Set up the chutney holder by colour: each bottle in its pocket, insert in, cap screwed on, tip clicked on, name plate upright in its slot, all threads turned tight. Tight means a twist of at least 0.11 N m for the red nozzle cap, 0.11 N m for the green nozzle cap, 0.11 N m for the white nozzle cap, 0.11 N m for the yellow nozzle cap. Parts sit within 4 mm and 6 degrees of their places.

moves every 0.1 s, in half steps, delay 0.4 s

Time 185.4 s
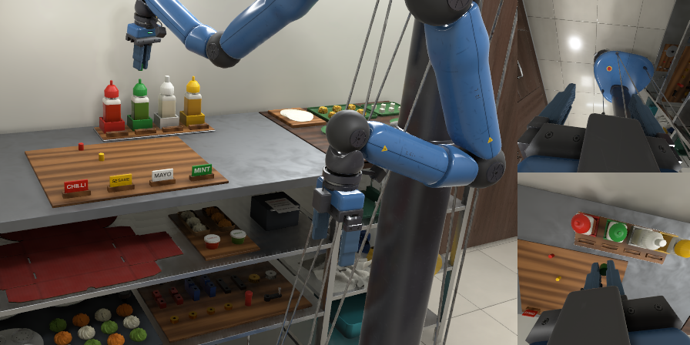C522 R418615726487599511566500575014e483582670 L545645509500600500462500593094e617608538

R500528500
hold
hold
hold
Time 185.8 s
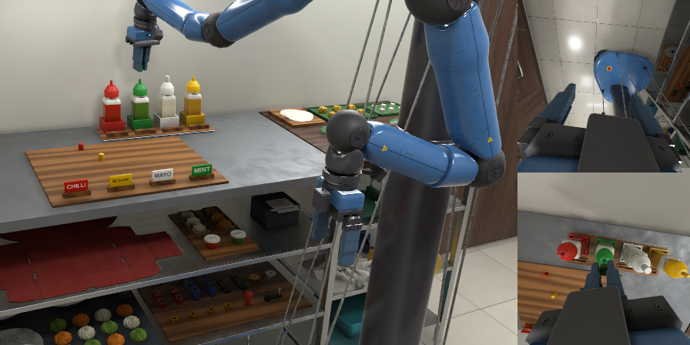C522 R416623736488599512569500573014e481575675 L545645509500600500462500593094e617608538

R500506497
R500512497
R502514499
R500512500
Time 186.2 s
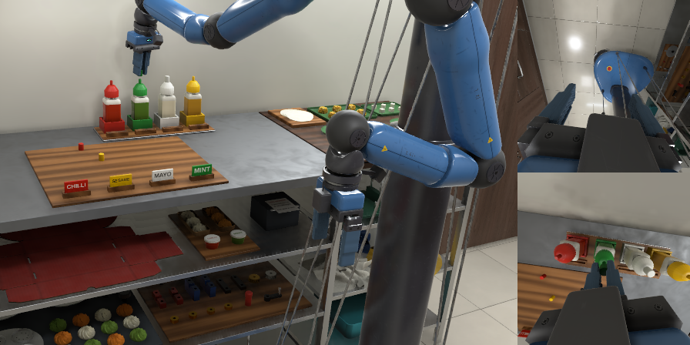C522 R417624736487598512569500573014e482576675 L545645509500600500462500593094e617608538

R500512500
R500508500
R502506499
R502506499499500498500
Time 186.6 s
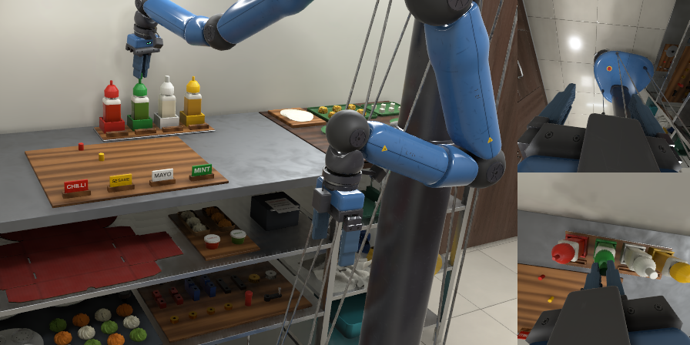C522 R417627736487598512569500573014e482576674 L545645509500600500462500593094e617608538

hold
hold
R500516500
R500526500
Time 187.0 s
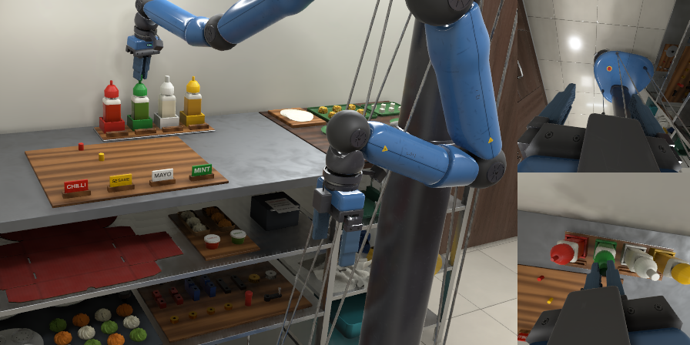C522 R417628736487598512569500573014e482576674 L545645508500600500462500593094e617608538

R502530499
R502534499
R500538500
R500540500
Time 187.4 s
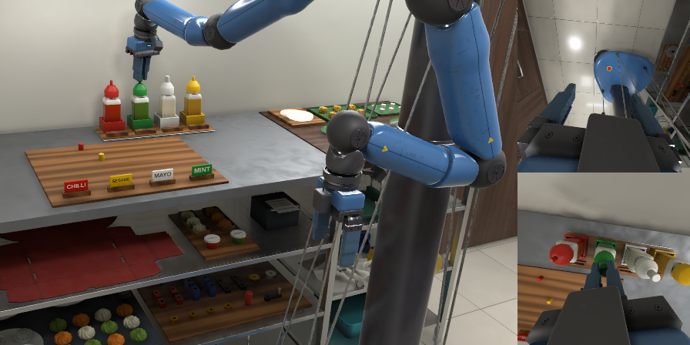C522 R417629736487598512569500573014e482576674 L545645508500600500462500593094e617607538

R502532499
hold
hold
R502520499
